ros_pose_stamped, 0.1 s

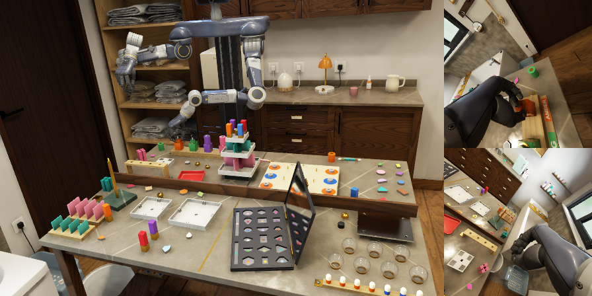R 584 -241 380, 5 0 -100, 100 0 5, 5, tips 14 36 125, 24 55 126, 6 57 125, -10 42 60, -22 40 55. L 444 -114 85, 3 1 -100, -34 94 0, 23, tips 15 -28 124, 24 -66 125, 6 -65 125, -10 -40 66, -21 -39 60. Base. Camera 1916 733 752, -85 -35 -40, -34 93 -9
right_pose: {position: {x: 0.5840, y: -0.2407, z: 0.3795}, orientation: {x: 0.708, y: 0.706, z: 0.017, w: 0.018}}
right_gripper: {position: 0.0046}
right_thumb: {thumb_x: 0.0139, thumb_y: 0.0363, thumb_z: 0.1247}
right_index: {index_x: 0.0242, index_y: 0.0551, index_z: 0.1259}
right_middle: {middle_x: 0.0060, middle_y: 0.0567, middle_z: 0.1254}
right_ring: {ring_x: -0.0097, ring_y: 0.0418, ring_z: 0.0600}
right_little: {little_x: -0.0217, little_y: 0.0402, little_z: 0.0546}
left_pose: {position: {x: 0.4437, y: -0.1145, z: 0.0853}, orientation: {x: -0.173, y: 0.985, z: 0.001, w: 0.017}}
left_gripper: {position: 0.0229}
left_thumb: {thumb_x: 0.0154, thumb_y: -0.0275, thumb_z: 0.1242}
left_index: {index_x: 0.0238, index_y: -0.0657, index_z: 0.1250}
left_middle: {middle_x: 0.0058, middle_y: -0.0651, middle_z: 0.1251}
left_ring: {ring_x: -0.0098, ring_y: -0.0403, ring_z: 0.0660}
left_little: {little_x: -0.0212, little_y: -0.0390, little_z: 0.0596}
base: {forward: 0.0000, left: 0.0000, turn_left: 0.000}

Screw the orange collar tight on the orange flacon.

right_pose: {position: {x: 0.5837, y: -0.2408, z: 0.3797}, orientation: {x: 0.708, y: 0.706, z: 0.017, w: 0.018}}
right_gripper: {position: 0.0000}
right_thumb: {thumb_x: 0.0154, thumb_y: 0.0423, thumb_z: 0.1231}
right_index: {index_x: 0.0229, index_y: 0.0507, index_z: 0.1248}
right_middle: {middle_x: 0.0059, middle_y: 0.0552, middle_z: 0.1249}
right_ring: {ring_x: -0.0098, ring_y: 0.0420, ring_z: 0.0594}
right_little: {little_x: -0.0207, little_y: 0.0402, little_z: 0.0543}
left_pose: {position: {x: 0.4442, y: -0.1139, z: 0.0848}, orientation: {x: -0.165, y: 0.986, z: 0.001, w: 0.017}}
left_gripper: {position: 0.0179}
left_thumb: {thumb_x: 0.0153, thumb_y: -0.0292, thumb_z: 0.1241}
left_index: {index_x: 0.0238, index_y: -0.0620, index_z: 0.1250}
left_middle: {middle_x: 0.0058, middle_y: -0.0622, middle_z: 0.1250}
left_ring: {ring_x: -0.0099, ring_y: -0.0407, ring_z: 0.0658}
left_little: {little_x: -0.0208, little_y: -0.0393, little_z: 0.0595}
base: {forward: -0.0001, left: 0.0001, turn_left: 0.000}
